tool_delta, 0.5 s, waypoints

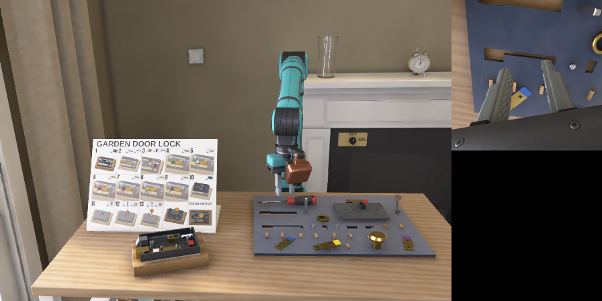R 171 555 1194, -1 100 -1, 96 1 30, 33. Camera 681, -1 33 94, 100 3 0

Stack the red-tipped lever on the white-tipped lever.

R532658499499500420500
